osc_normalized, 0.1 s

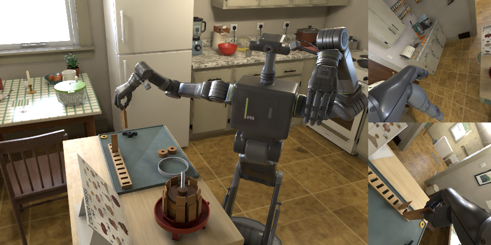R 212 -675 291, -14 -21 -97, 80 -60 2, 3, tips 15 38 124, 24 56 125, 6 56 125, -10 43 56, -22 42 51. L 529 214 591, 0 0 -100, -100 0 0, 96, tips 15 12 123, 21 -106 124, 4 -106 125, -13 -107 122, -28 -104 102. Base. Camera 1484 210 999, -82 -35 -46, -40 91 3

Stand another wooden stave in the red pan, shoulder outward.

[0.007, 0.030, 0.007, -0.001, 0.009, 0.119, 1.00, 0.000, 0.000, 0.000, 0.000, 0.000, 0.000, 0.000, 0.000, 0.000, 0.000, 0.000, 0.000, 0.000, 0.000, 0.000, -0.002, 0.000, 0.001, 0.000, 0.000, 0.000, -1.00, 0.000, 0.000, 0.000, 0.000, 0.000, 0.000, 0.000, 0.000, 0.000, 0.000, 0.000, 0.000, 0.000, 0.000, 0.000, 0.000, 0.000, 0.000]
